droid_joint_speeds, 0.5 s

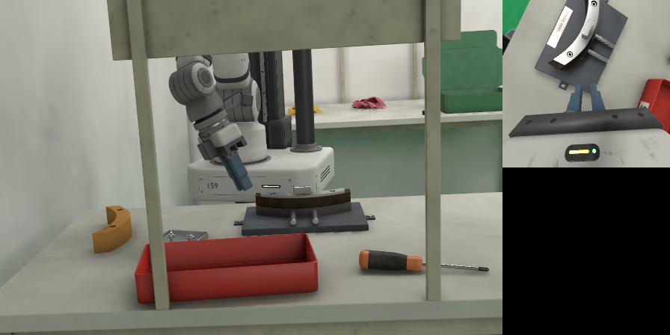R joints -8 24 117 32 48 29, 491 148 948, -12 38 -92, 70 68 19, 16. Torso joints 498. Camera 1737 568 1255, -93 -30 -21, -29 95 -6

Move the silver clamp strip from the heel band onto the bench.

[-0.15, -0.13, 0.28, 0.68, 0.09, 0.52, 0.86, 0.000]
